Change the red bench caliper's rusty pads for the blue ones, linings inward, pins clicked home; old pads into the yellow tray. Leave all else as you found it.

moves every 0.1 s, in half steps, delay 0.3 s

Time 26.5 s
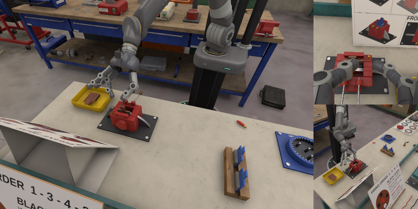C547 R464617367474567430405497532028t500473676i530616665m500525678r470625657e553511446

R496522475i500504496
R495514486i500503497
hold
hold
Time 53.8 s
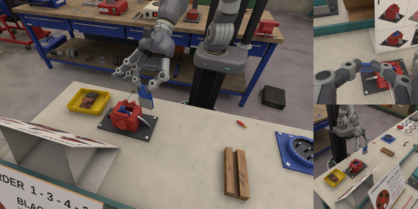C547 R490590351467573440414503550013t500481675i530604673m500517677r470600674e583502453

R432528550500482500500
R446534540498486499500
R463538528498492496500
R479544515498496496500
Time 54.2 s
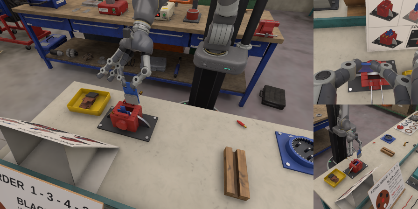C547 R475595362477573435408504538013t500481675i530604673m500517677r470600674e575505446

R491544506
R499530502500500497500
hold
hold
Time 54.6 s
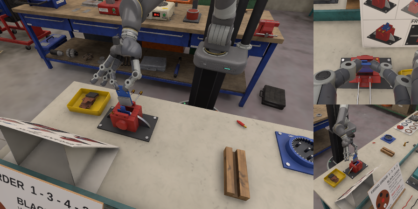C547 R468605367483572433406507532013t500481675i530604673m500517677r470600674e565509439

hold
R502512501500502503500
R502522504
R497516510
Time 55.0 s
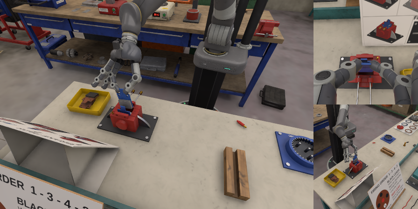C547 R468607367483573433406508532013t500481675i530604673m500517677r470600674e563510437

R494506515
R500506510502500504500
R509512501503500510500
R516522494504500515500
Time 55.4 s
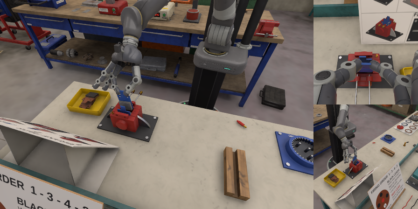C547 R467610368482573434406506533013t500481675i530604673m500517677r470600674e562511437

R519530494506500516500
R514536498505502511500
R506540502
R502536501502500501500
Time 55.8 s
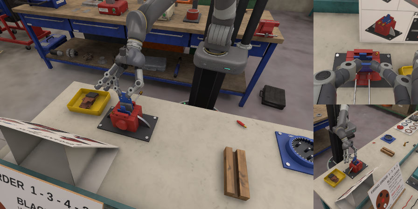C547 R469615368476572435406498533013t500481675i530604673m500517677r470600674e564510438

R499524502
R499510502
R502502501
hold
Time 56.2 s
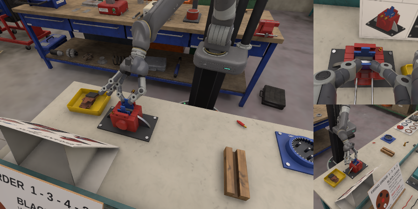C547 R470623368473573437406494533013t500481675i530604673m500517677r470600674e563511436

hold
R500500500t500519491i500503498m500469485
Rt500507497i500501499m500489496
Rt500499500i500501500m500501500
Rt500498500m500502500
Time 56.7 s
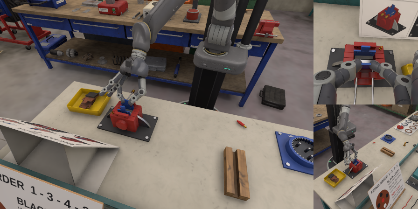C547 R470624368473573437406494533013t500481675i530604673m500517677r470600674e563511435

Rt500497500i500502499m500503500
Rt500496500m500503500
Ri500501500m500503500r500502499
Ri500506496r500508495
R502496501i500512491r500513491
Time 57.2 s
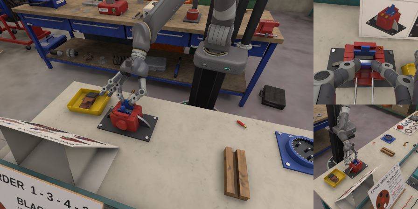C547 R470624368473573437406494533019t500478675i530604673m500520678r470600674e563511435

R506480512499500502500t500499500i500510493m500501500r500514491
R515468528501500506500i500514489r500514489
R526480543508498513500m500501500r500511491
R535500550512498521500t500499500i500509493r500505496
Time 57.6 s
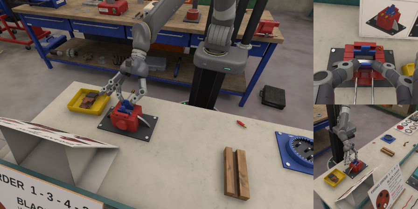C547 R470623368473573437406494533024t500475675i530609670m500523678r470607670e563511435

R540514551512498524500
R539520552514498525500i500504496r500505496e535482540
R534522549514498525500r500503497e534488525
R531522542512500521500r500502498e529492514
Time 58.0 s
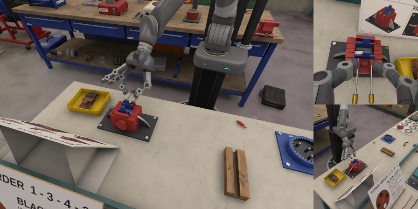C547 R475620377466572440407483532026t500474675i530621661m500524678r470619662e570506445

R528522537512500518500r500503497e526496502
R519526528509500514500
R509530514506500512500
R496532502
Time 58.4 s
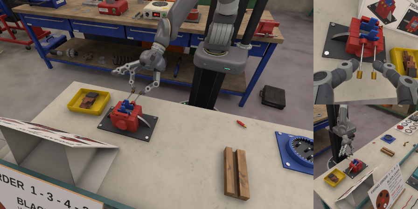C547 R483624388454570446411464529027t500474675i530625657m500524678r470622660e577503452

R490530493
R492518494
hold
hold
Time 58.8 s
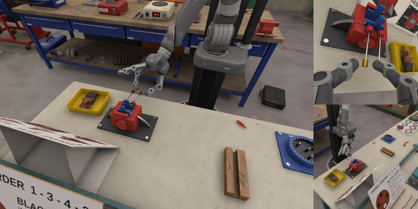C547 R485630392448568449415455526027t500474675i530625657m500524678r470622659e579505444

hold
hold
Rt500504500m500495500r500503498
hold
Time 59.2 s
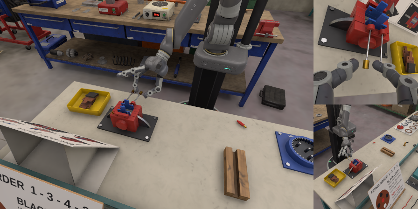C547 R484632391448568449415455526027t500474675i530625657m500524678r470622659e578506440

Rm500495500
Rt500504500m500495500
Rt500504500m500495500
Rm500495500
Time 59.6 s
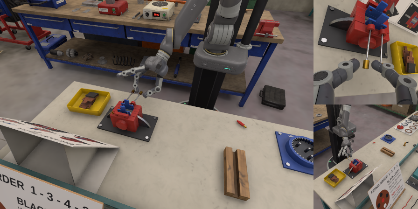C547 R484632391448568449415455526021t500476675i530625657m500521678r470624658e578506440

Rt500504501m500495500
Rt500504501m500499500
Rt500500499m500498499
Rt500509496i500496503m500483492r500497503
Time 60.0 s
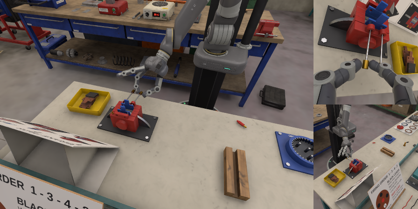C547 R484632391448568449415455526012t500480675i530625657m500516678r470624657e578506440

Rt500518491i500493506m500468483r500493506
Rt500525487i500492506m500460476r500493506
R499494502i500492506m500462478r500492506
R496484502i500492506r500492506
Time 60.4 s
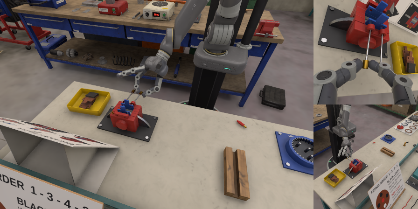C547 R484632391448568449415455526009t500482675i530624657m500514678r470624657e578506440

R492482494500500497500i500492505r500492506
R490490483497500490500i500492505r500492505
R489498475494500484500t500523489i500492505m500462477r500492505
R487498473496500482500i500492504r500492505
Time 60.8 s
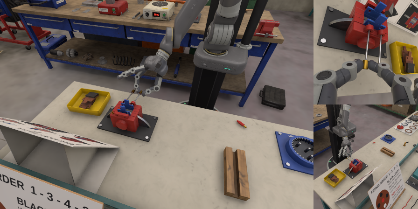C547 R484631391448568449415455527006t500483674i530614665m500513677r470615665e578505442

R490498480497498488500i500492504r500492505
R497498488496498495500i500493504
hold
Ri500496503
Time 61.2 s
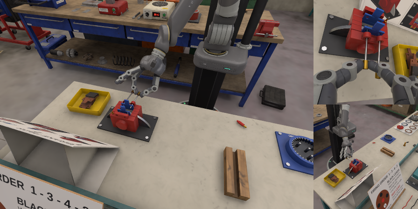C547 R481630387455572448411464528006t500484674i530604671m500513677r470605672e574505443

R500498497500500500500
hold
hold
hold
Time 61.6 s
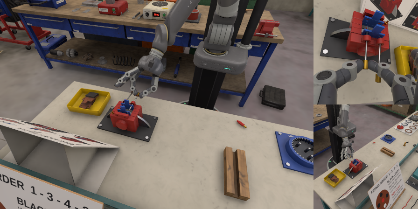C547 R481630385457573446410467528006t500484674i530597675m500513677r470599675e573506443

Rt500512495m500479490
Rt500499500m500499500
Rt500498500m500501500
Rt500498500m500502500
hold
R500502500
R501502508495500496500
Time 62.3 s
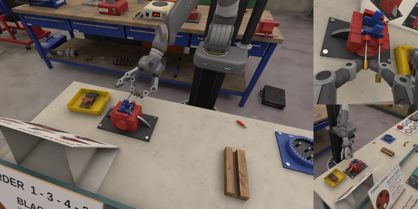C547 R481630385457573447410467528009t500482675i530595676m500515678r470599675e573506443

R505500521487498493500
R509500529481496492500
R508502530480496490500
R506502522484496491500i500510495m500502500r500508495
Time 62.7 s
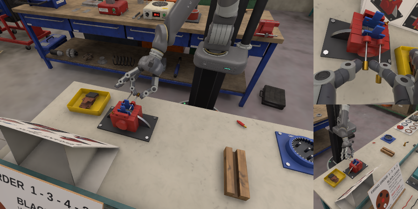C547 R481630385458572446409468528012t500481675i530595676m500516678r470599675e573506443

R503500510t500500501i500517490r500514491
R500500503t500499501i500517490m500502500r500519487
Ri500516489r500516489
Ri500513490r500511491
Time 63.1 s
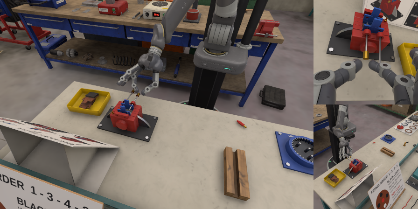C547 R483630391464567435407478529012t500481675i530598675m500516678r470601674e569506444

Ri500509492r500506495
Rt500503500i500506495m500496500r500504496
Rt500504500m500495500
hold
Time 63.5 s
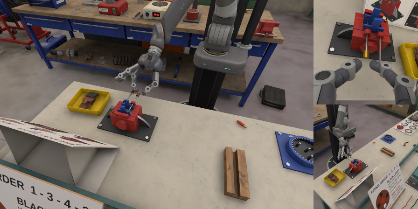C547 R483630391465567435407479529014t500480675i530619662m500518678r470621661e569506444

Rt500504500m500495500
Rt500504500m500495500
Rt500504500m500495500
Rt500504501m500495500
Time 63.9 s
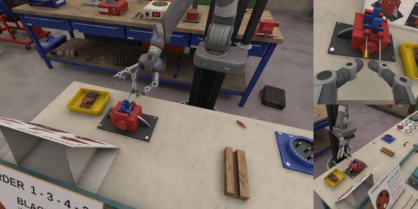C547 R483630391465567435407479529007t500483675i530625657m500514678r470624657e569506444

Rt500504501m500497500
R500500497t500501500
R495500486498500496500t500503498i500498502m500493497r500497503
R490500476497500493500t500504498i500496504r500495504
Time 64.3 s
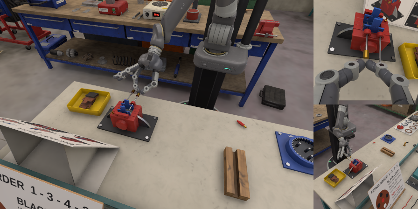C547 R483630391465567435407479529000t500487676i530625657m500509678r470625657e569506444

R489500470499500494500i500494505r500494505
R491500461496500495500t500513494m500481491r500494505
R487500456496500495500t500514494i500495504m500478490r500494504
R488500459499498494500t500515493i500494504m500477489r500493505
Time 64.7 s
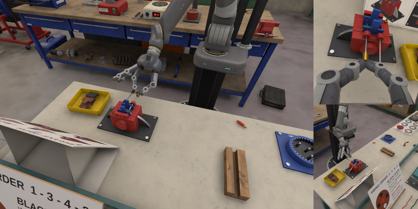C547 R482630390466568435406481529000t500488676i530623659m500507678r470622659e568507443

R491500461498498496500t500515493i500494504m500477488r500494505
R492500463t500516493i500494504m500476488r500496503
R492500467498500499500i500493504m500475487r500494504
R493500473t500517492i500493504m500474486r500495503
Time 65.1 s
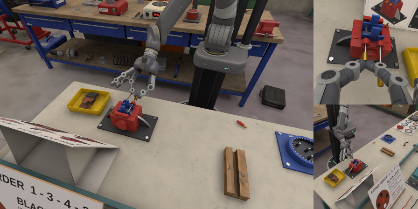C547 R480630384469568434406486530000t500489675i530616664m500507677r470614665e566509439

Rt500517492i500495503m500473486r500495503
Rt500518491i500497502m500472485r500496502
Rt500519491i500497502m500471484r500496502
Rt500519490m500470483
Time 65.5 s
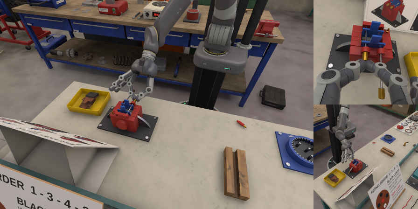C547 R478630379470569434405487530000t500489675i530607669m500506677r470608669e565510436

R501500486498498499500i500498501
R504496501t500512494i500504497m500479489r500505498
R509490519498498496500t500499499i500514491m500498497r500515491
R511478535497500493500t500489500i500516489m500512500r500518487
R507470545496500492500t500489501i500513490m500513501r500512491
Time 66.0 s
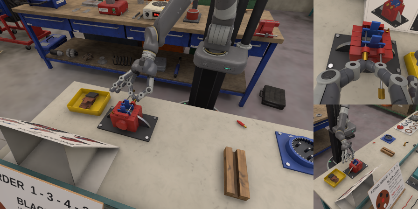C547 R478630379470569434405488530000t500490675i530603672m500507677r470603672e565510436

R492480546495500489500t500491501i500510492
R477494545497500488500i500506496r500505496
R471504541497498488500i500503498m500502500r500504496
R474510536497498488500i500501499r500503497
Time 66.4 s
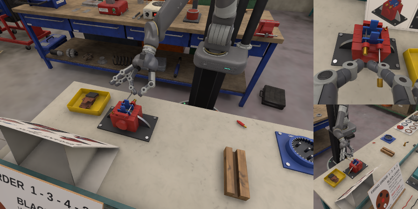C547 R480625385473568432405492530009t500482675i530618662m500515677r470619662e567507443

R482518522
R491526506500500497500
R495530496
R496528495
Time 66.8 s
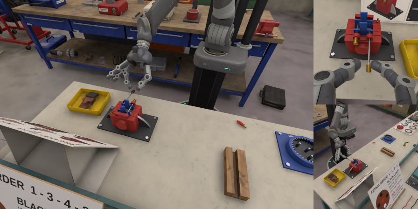C547 R475626395480569430404502529018t500478676i530624657m500520678r470623658e560509442

R498518496
hold
hold
Rt500504500m500496500
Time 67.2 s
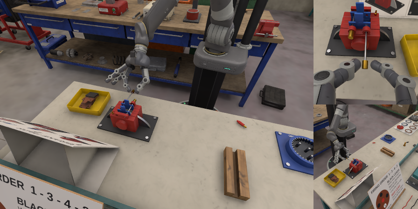C547 R473632395481569430404503529019t500478676i530625657m500520678r470624657e555513438

Rt500505500m500495500
Rt500505500m500495500
Rt500505500m500495500
Rt500500499m500498500
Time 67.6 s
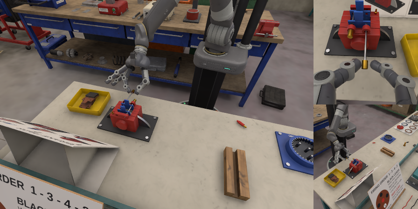C547 R473633395480569430404503529015t500480676i530625656m500518678r470624657e554513438

Rt500509496i500497503m500485494r500497503
Rt500519491i500493506m500471485r500493506
Rt500527487i500493506m500462477
R500498500i500492506r500492506
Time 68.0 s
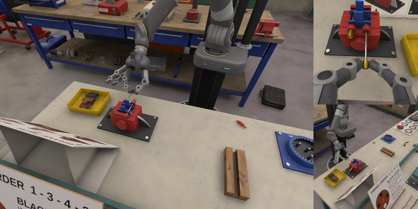C547 R473633395480569430404503529010t500482676i530625657m500515679r470625657e554513438

R503488500498500499500i500492506r500492506
R504480498i500492506m500462477r500492506
R499484487i500492505r500492505
R495494476i500492505r500492505
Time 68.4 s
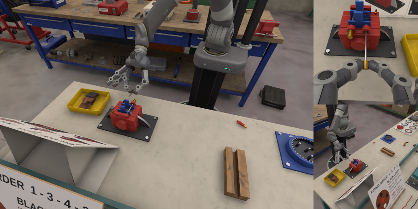C547 R473632395481569430404503529006t500484675i530616664m500514677r470616664e554513438

R491500471i500492505r500492505
R491498471i500492505r500492505
R496498482i500492504r500494503
hold
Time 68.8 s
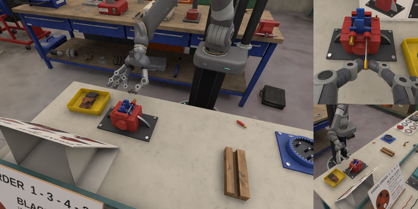C547 R473630391481569430405504530006t500484675i530606670m500514677r470606671e556512438

hold
Ri500497501r500497501
Rt500519491i500498501m500470484r500498501
R500500497t500507498i500501500m500489496r500500501
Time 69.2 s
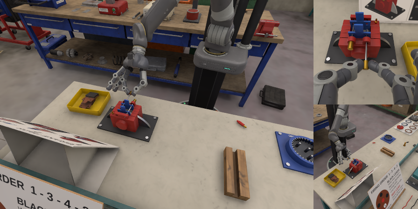C547 R472630388481569430405503530006t500484675i530597675m500514677r470599675e556513436

Rt500499500m500501500r500502499
Rt500498500m500502500
Rt500497500m500502500
hold
R502500501
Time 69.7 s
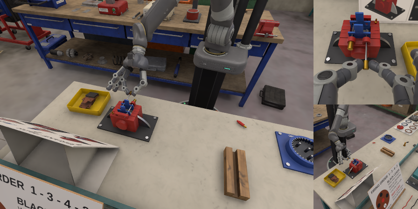C547 R472630388481569430405503530009t500483676i530597675m500516678r470598675e556513436

R505500514500500503500t500500499
R510500524i500503498r500503499
R512500528502500504500
R508500526502500504500r500502499
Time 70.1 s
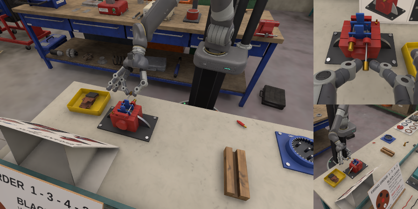C547 R472630388481568430404503529013t500481676i530598675m500517678r470599675e556513436

R506502516t500499501i500510494m500501500r500509494
R501500506i500515491r500514491
R500500500500500500500t500499501i500518488r500516489
Rt500499501i500513490r500514490
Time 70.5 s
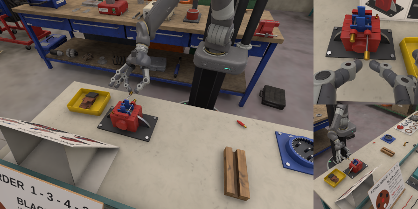C547 R474630394479568430404500530012t500481675i530601673m500517678r470602673e557511439

Rt500499500i500510492r500509492
Rt500504500i500507495m500496500r500506495
Rt500505500m500495500
Rm500495500
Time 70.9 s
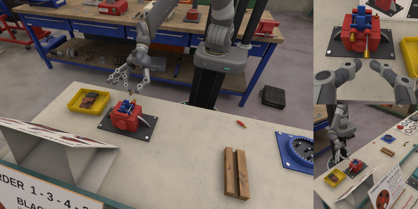C547 R474630394478568430404500530015t500480676i530619661m500518678r470621661e557511440

Rt500505500m500495500
Rt500505500m500495500
Rt500505500m500495500
R500500497t500505500m500496500
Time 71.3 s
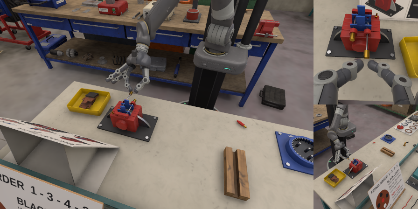C547 R474630394479568430404500530006t500484676i530623658m500513678r470625657e557511440

R497500488t500506498i500501499m500490496r500499501
R492500477t500515493i500498502m500476488r500496504
R489500470t500511495i500489508m500482492r500491508
R489498460t500518491m500472485r500491507
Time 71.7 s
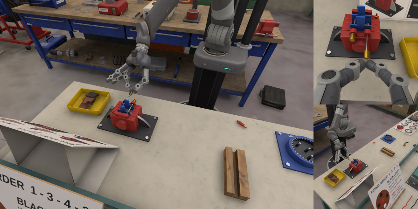C547 R474630394479568430404500530000t500489676i530623659m500509679r470625657e557511440

R491500454t500526485i500493505m500461475r500492506
R490500456i500499501r500492506
R491498461i500501499r500492505
R492500463t500525486r500492505
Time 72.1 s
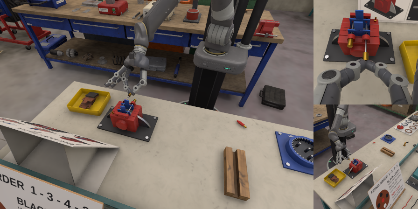C547 R472630389478569431405500530000t500490675i530609669m500507677r470615665e557512437

R493500468i500501499
R494500471r500494504
Rr500494503
Ri500504497r500496502
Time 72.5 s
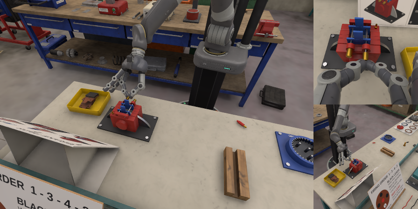C547 R470630383478569431405500530000t500491675i530605672m500507677r470606671e556514434

hold
Rr500497501
R499498487t500524487m500463476
R506492505t500511493i500509494m500478486r500505497
R514480525t500485500i500518487m500509498r500517490
R521450542496500502500t500473501i500516489m500532500r500524484
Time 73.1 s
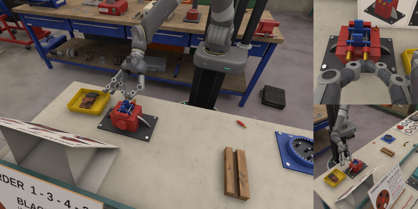C547 R470630382478569431405500530000t500491675i530602674m500507677r470599674e556514433

R524420549493500503500t500467502i500519485m500535502
R523408546494498501500t500475501i500513489r500512491
R520414544494498501500i500505496
R512446528i500502498
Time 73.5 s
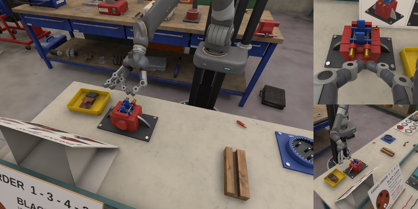C547 R472625387478568430405500530012t500480675i530613667m500516676r470613666e560510440

hold
R500500497
Rr500502498
R502498501
